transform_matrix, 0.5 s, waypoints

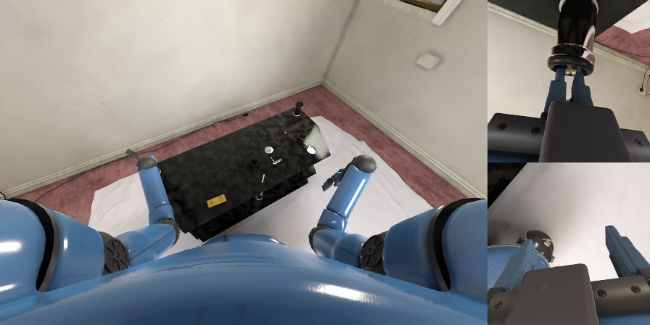R 410 -450 570, 0 0 -100, 0 -100 0, 94. L 564 537 550, 48 52 -71, -74 68 -1, 12. Base. Head 0 58. Camera 98 0 1318, 52 0 -85, 0 -100 0
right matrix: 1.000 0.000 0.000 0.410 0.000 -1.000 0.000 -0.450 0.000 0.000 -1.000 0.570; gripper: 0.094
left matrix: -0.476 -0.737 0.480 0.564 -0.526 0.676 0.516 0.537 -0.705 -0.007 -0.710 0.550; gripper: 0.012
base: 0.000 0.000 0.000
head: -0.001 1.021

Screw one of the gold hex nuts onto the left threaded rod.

left matrix: -0.264 -0.929 0.259 0.564 -0.661 0.370 0.653 0.539 -0.702 0.001 -0.712 0.551; gripper: 0.000
head: 0.001 1.021
